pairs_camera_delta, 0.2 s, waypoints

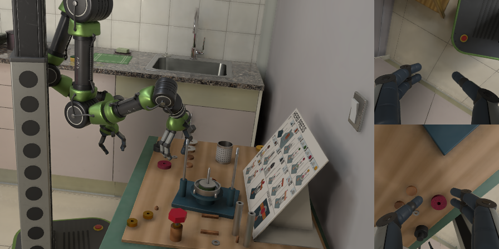R -40 97 1427, -10 93 34, -73 16 -66, 54, tips 0 -36 145, 12 35 147, -12 34 147. L -356 122 2027, 15 89 42, -94 26 -23, 59, tips 0 39 145, 12 -37 146, -12 -37 146. Base. Camera 1500, 9 -93 -35

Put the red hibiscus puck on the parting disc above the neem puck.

R: position x=-36 y=+4 z=+38 rotation rx=+0.2 ry=-2.3 rz=-0.9 grip=-1 thumb thumb_x=+0 thumb_y=+0 thumb_z=+0 index index_x=+0 index_y=+0 index_z=+0 middle middle_x=+0 middle_y=-1 middle_z=+0 | L: position x=+0 y=+0 z=+0 rotation rx=-0.4 ry=+0.2 rz=+0.3 grip=+1 thumb thumb_x=+0 thumb_y=+1 thumb_z=+1 index index_x=+0 index_y=+0 index_z=+0 middle middle_x=+0 middle_y=+0 middle_z=+0 | base forward=+0 left=+0 turn_left=+0.0
